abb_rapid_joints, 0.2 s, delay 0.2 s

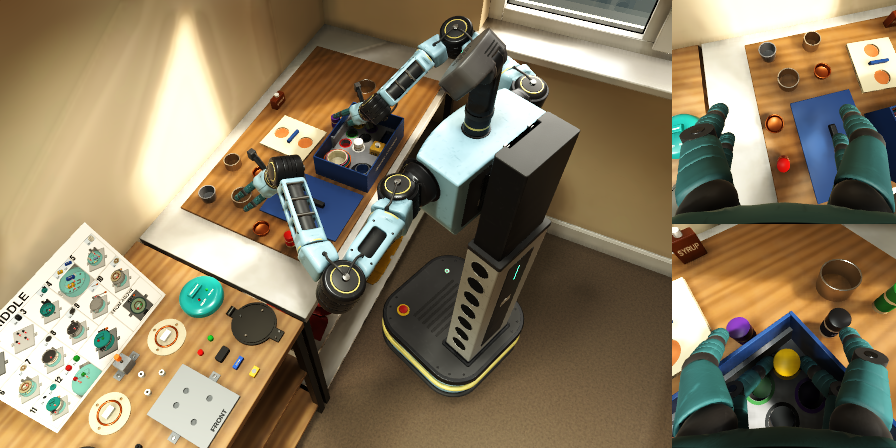R joints 99 13 -112 102 -129 85 26, 536 -41 69, 67 -22 -71, -32 -95 0, 112, tips 19 -66 131, 19 66 131, -19 25 132, -19 -19 133. L joints 86 115 -68 136 -94 67 -60, 403 417 211, 61 5 -79, 9 -100 0, 112, tips 19 66 131, 19 -66 131, -19 -66 131, -19 66 131. Torso joints 617. Base. Camera -458 802 1316, 47 -33 -82, -66 -75 -7
T_ROB_R: MoveAbsJ [98.5,13.4,-112.3,102.4,-129.1,84.9,25.6], vmax, fine, tool0;
T_ROB_R: g_MoveTo 111.7;
T_ROB_R: Set_thumb [18.6,-65.6,131.0];
T_ROB_R: Set_index [18.6,65.8,131.0];
T_ROB_R: Set_middle [-18.6,24.5,132.4];
T_ROB_R: Set_ring [-18.6,-18.7,132.6];
T_ROB_L: MoveAbsJ [85.5,114.5,-68.4,136.1,-94.3,67.3,-59.6], vmax, fine, tool0;
T_ROB_L: g_MoveTo 111.7;
T_ROB_L: Set_thumb [18.6,66.1,131.0];
T_ROB_L: Set_index [18.6,-66.1,131.0];
T_ROB_L: Set_middle [-18.6,-66.1,131.0];
T_ROB_L: Set_ring [-18.6,66.1,131.0];
Set_torso [617.3];
Set_base [0.0,0.0,0.0];

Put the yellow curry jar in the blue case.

T_ROB_R: MoveAbsJ [98.4,13.5,-112.4,102.5,-129.4,84.8,25.7], vmax, fine, tool0;
T_ROB_R: Set_thumb [18.6,-65.4,131.2];
T_ROB_R: Set_index [18.6,65.8,130.9];
T_ROB_R: Set_middle [-18.6,23.1,131.9];
T_ROB_R: Set_ring [-18.6,-17.5,132.0];
